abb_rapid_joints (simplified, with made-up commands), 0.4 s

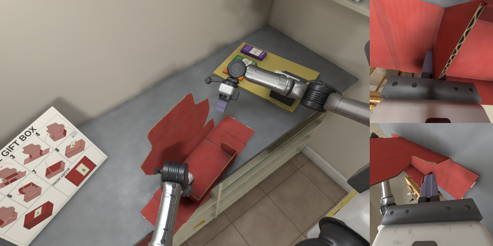R joints 59 11 -48 64 93 -90 16, 590 11 102, -31 68 -66, 30 -59 -75, 0. L joints 37 58 -47 115 67 -97 61, 427 326 23, -4 -1 -100, 26 -96 0, 3. Torso joints 461. Base. Camera 170 409 880, 49 -26 -83, -57 -82 -8
T_ROB_R: MoveAbsJ [59.0,10.5,-48.3,63.6,93.1,-90.0,16.0], v10, fine, tool0;
T_ROB_R: g_MoveTo 0.0;
T_ROB_L: MoveAbsJ [36.7,58.3,-47.3,115.2,67.2,-96.5,61.2], v10, fine, tool0;
T_ROB_L: g_MoveTo 2.7;
Set_torso [461.2];
Set_base [0.0,0.0,0.0];

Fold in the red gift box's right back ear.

T_ROB_R: MoveAbsJ [55.9,3.4,-43.8,47.2,95.3,-81.8,8.2], v200, fine, tool0;
T_ROB_L: MoveAbsJ [36.5,58.1,-47.5,114.5,67.9,-96.7,61.1], v10, fine, tool0;
T_ROB_L: g_MoveTo 0.0;
